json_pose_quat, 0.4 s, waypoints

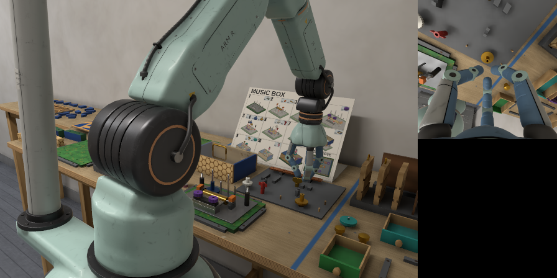R 525 -35 105, 0 0 -100, 2 -100 0, 17, tips 0 -17 146, 14 8 147, -14 8 147. Base. Camera -289 -337 466, 75 59 -30, 62 -78 1
{"arm": {"position": [0.525, -0.035, 0.105], "rotation": [0.000, 1.000, 0.009, 0.000], "gripper": 0.017, "thumb": [0.000, -0.017, 0.146], "index": [0.014, 0.008, 0.147], "middle": [-0.014, 0.008, 0.147]}, "base": [0.000, 0.000, 0.000]}

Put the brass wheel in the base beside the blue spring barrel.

{"arm": {"position": [0.524, -0.034, 0.101], "rotation": [0.001, 1.000, 0.009, 0.001], "index": [0.013, 0.007, 0.147]}}
